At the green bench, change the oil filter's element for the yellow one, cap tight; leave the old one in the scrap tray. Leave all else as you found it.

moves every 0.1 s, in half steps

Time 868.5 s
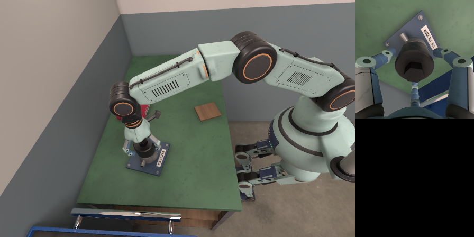C551 R459641335500600501519501402088t500448647i544526646m455526646e543562351

R500500500500500500500
hold
Rt500505500i495497501m505497501
Rt500511500i490494501m510494501
R500502500t500508500i494496501m506496501
R500502500500504500500t500509498i488493498m512493498
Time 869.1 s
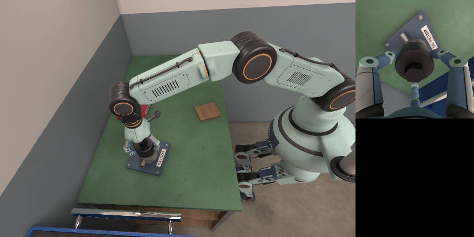C551 R459641335500600501518501402075t500454647i539523647m461523647e543562351

R500502500500512500500t500520494i474485491m526485491
R500502500500528500500t500533489i460477481m540477481
R500502500500550500500t500534488i459476480m541476480
R500500500500576500500m540476480
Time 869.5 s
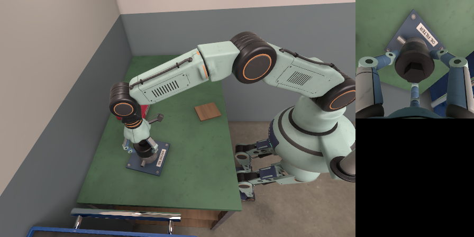C551 R459642335500600500490500400071t500456646i537522646m463522646e543562351

R500500500500598500500i460476481m539477481
R500500500500606500500t500532489i461477481
R500500500500608500500t500531490m538477482
R500500500500608500500
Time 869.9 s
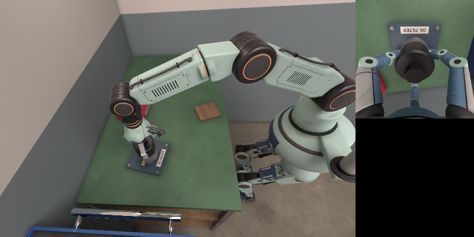C551 R459642335500600500423500437071t500456646i537522646m463522646e543562351

R500500500500610500500i462477482
R500500500500608500500
R500500500500608500500
R500500500500608500500m537478483
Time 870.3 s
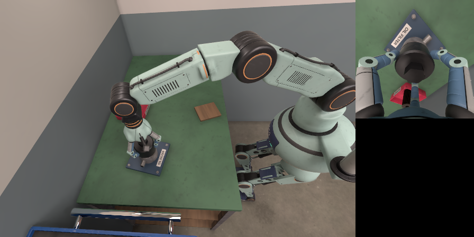C551 R459642335500600500401500512071t500456646i537522646m463522646e543562351

R500500500500610500500
R500502500500610500500
R500502500500610500500
R500500500499606498500
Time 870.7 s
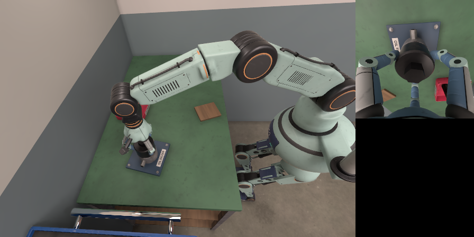C551 R459642335499600500441499581071t500456646i537522646m463522646e543562351

R500502500499608498500
R500502500500606500500
R500500500500608500500
R500502500500606500500
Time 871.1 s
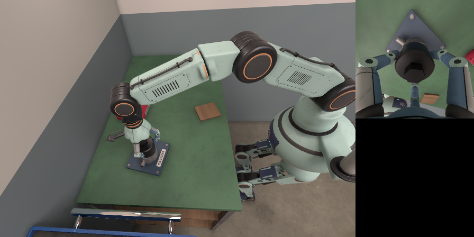C551 R459642335499600500518500598071t500456646i537522646m463522646e543562351

R500502500500608500500
R500502500499608498500
R500502500499606498500
R500502500500586500500
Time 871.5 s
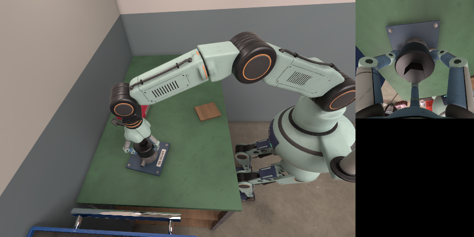C551 R459642335500600500582500557071t500456646i537522646m463522646e543563351

R500502500500564500500
R500502500500532500500
R500502500500510500500
Rt500530491i463476483m537477483
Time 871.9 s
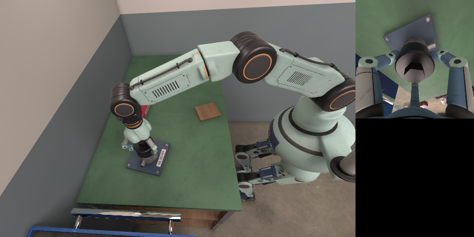C551 R459642335500600501592500539072t500455646i538522646m462522646e543562351

hold
Rt500523494i471481489m529482489
R500500500t500508499i489493498m510494498
R500498500t500499500i501501500m499501500
Rt500497500i502502500m497502500
R499500498500494500500t500496500i504503500m496503500
R499500498500478500500t500493500i506503500m494503500
R500498500500458500500t500495500i506503500
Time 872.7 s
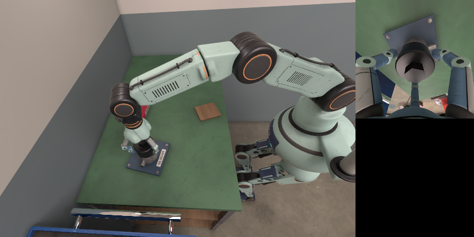C551 R459642335500600501587500549084t500450646i543525646m457525646e543563351

R500498500500428500500i504501500m497501500
R500500500500404500500i501500500
R500500500500392500500
R500500500500390500500
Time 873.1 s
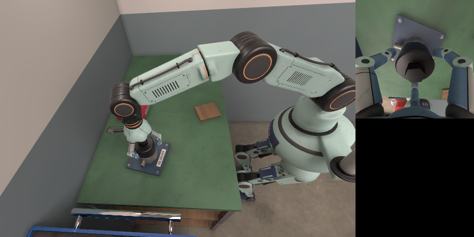C551 R459642335500600501533499595088t500448646i545526646m456526646e543562351

R500500500500390500500
R500500500499390498500
R500500500499388498500
R500500500498390501500
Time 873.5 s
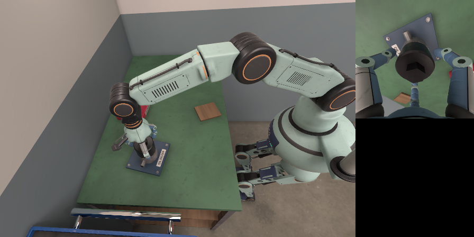C551 R459642335500600501453500588088t500448646i545526646m456526646e543563351

R500498500498390501500
R500498500500388500500
R500502500500388500500
R500502500500394500500
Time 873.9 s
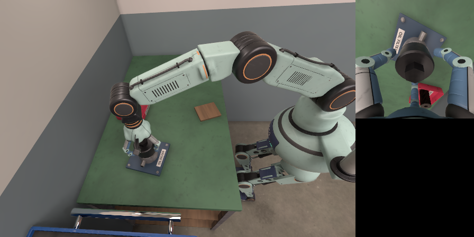C551 R459642335500600500403500524088t500448646i545526646m456526646e543562351

R500500500500412500500
R500498500500438500500
R500500500500466500500
hold
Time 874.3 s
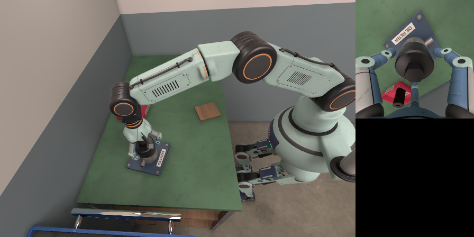C551 R459642335500600500401500485088t500448646i545526646m455526646e543562351

hold
hold
R500498500t500512500i490494500m510494500
Rt500509500i489494499m511494499
Rt500504500i497498500m503498500
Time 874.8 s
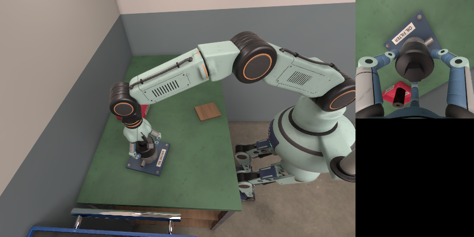C551 R459641335500600500401500485075t500455646i539523646m460523646e543562351

Rt500503500i496497500m505497500
R500500500500504500500t500518497i479488495m522487495
R500504500500508500500t500531491i464479485m537479485
R500510500500518500500t500535487i458476479m542475479
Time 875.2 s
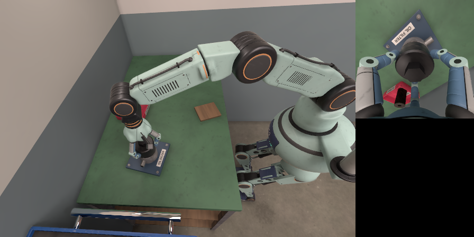C551 R459642335500600500401500490071t500457646i538521646m462522646e543562351

R500516500500532500500
R500516500500560500500t500533489i459478481m540476481
R500516500500584500500t500532490i460478482m539477482
R500518500499596498500t500531490i461479482
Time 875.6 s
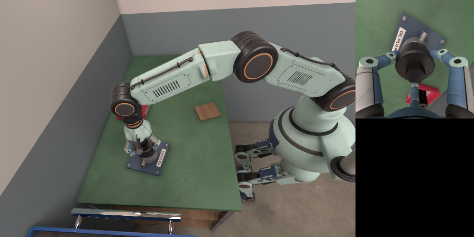C551 R459642335499600500408499538071t500458646i538522646m462522646e543562351

R498518501499600498500
R498518501501598497500
R500518500502596499500t500530490i461479483m538477483
R500518500500582500500
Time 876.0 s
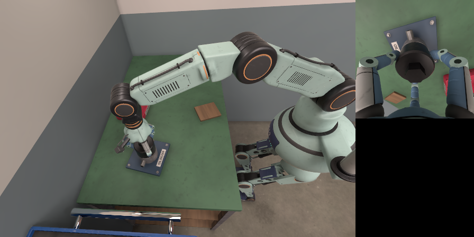C551 R459642335499600501455499589071t500458646i538522646m462522646e543563351

R500518500500562500500
R500518500499536498500
hold
hold
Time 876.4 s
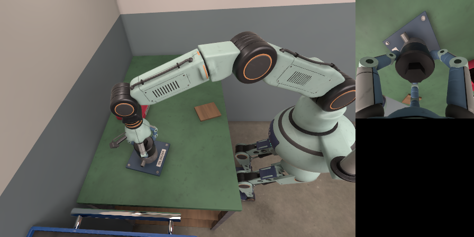C551 R459642335499600500475500597071t500458646i538522646m462522646e543563351

R500518500500534500500
R500518500499562498500
R500518500501546497500i462478483m538478483
hold
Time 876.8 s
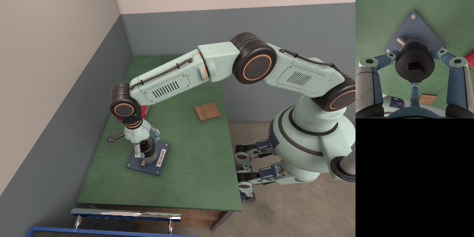C551 R459642335500600501504499600071t500458646i538522646m462522646e543563351

hold
hold
R500518500500534500500
R500518500500560500500
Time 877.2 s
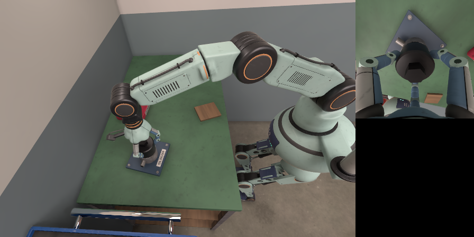C551 R459642335499600500520500598071t500458646i538521646m463523646e543563351

R500518500499546498500
R500518500499518498500
hold
hold
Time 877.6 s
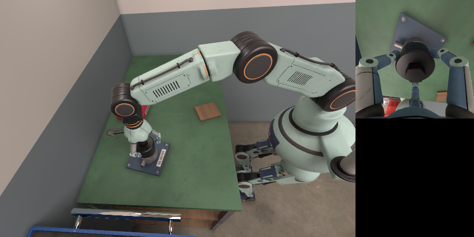C551 R459642335499600500533500594071t500458646i539521646m463523646e543562351

R500518500501534497500
R500518500499562498500
R498518501499548498500
R499516503499520498500
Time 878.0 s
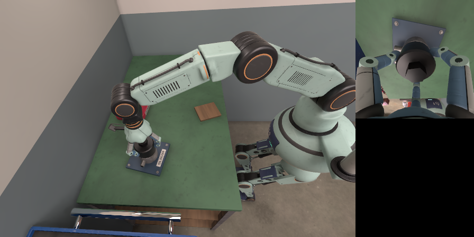C551 R459642334499600500558500582071t500458646i542518645m467526645e543563351

hold
R497516503
R497516503501508497500
R497516503501522497500
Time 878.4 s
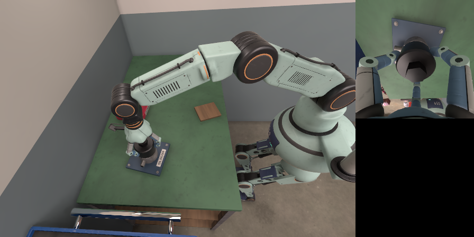C551 R460642334499600500559500581071t500458646i543517645m468527645e543562351

R497516503499532498500
R495516504500528500500
R494516507
Ri453486484m526471486
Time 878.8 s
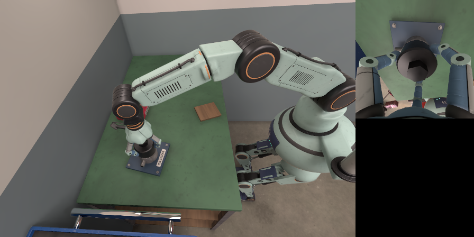C551 R460642334498600500567501574071t500459645i547514645m473530644e543562351

Rt500528491
R494516507501508497500t500521494i465485490m523481490
R494512507501502497500t500507498i487496499m507492498
R497508503499496498500t500499500i501500500m499500500
R498504501499496498500t500497500i502501500m497502500
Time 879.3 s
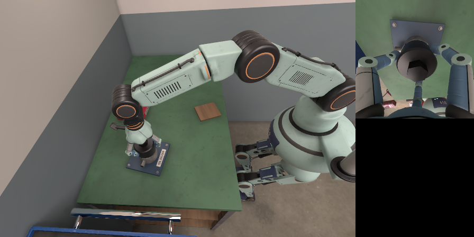C551 R460642334499600500564500577074t500457645i548515645m472530645e543561351

R500500500t500495500i504501500m497503500
R500496500499502498500t500483501i512511501m480507501
R500490500t500483501i509515501m477503501
R500468500500500500500t500489501i502512501m482499501
